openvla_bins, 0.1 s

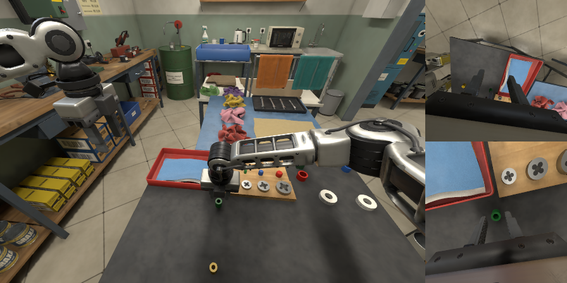R 24 182 546, 1 69 72, 99 7 -8, 39. L -253 -5 397, 1 78 63, 10 -63 77, 50. Base. Head 0 39. Camera 544, 0 -78 -63

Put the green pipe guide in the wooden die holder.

128 133 131 128 128 128 90 128 128 128 128 128 128 117 128 128 128 128 128
